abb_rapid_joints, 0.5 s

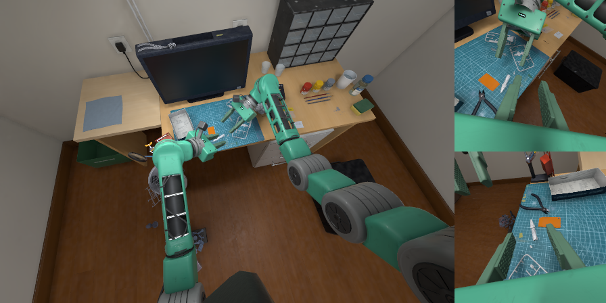R joints 21 30 2 61 106 -136 133, 547 -248 78, 4 82 -58, 100 -5 0, 60. L joints -25 -3 54 51 72 -89 144, 481 -173 141, 6 -79 -62, -100 -7 0, 32. Torso joints 387. Base. Camera 245 -33 705, 29 -21 -93, -59 -81 0
T_ROB_R: MoveAbsJ [21.3,30.0,2.1,61.3,105.5,-136.5,133.1], vmax, fine, tool0;
T_ROB_R: g_MoveTo 59.7;
T_ROB_L: MoveAbsJ [-25.2,-3.2,53.5,50.8,71.6,-89.3,144.1], vmax, fine, tool0;
T_ROB_L: g_MoveTo 32.5;
Set_torso [387.1];
Set_base [0.0,0.0,0.0];

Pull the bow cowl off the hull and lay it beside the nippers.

T_ROB_R: MoveAbsJ [19.0,31.5,-0.7,57.5,100.0,-129.7,124.9], vmax, fine, tool0;
T_ROB_R: g_MoveTo 22.7;
Set_base [0.0,0.2,0.0];
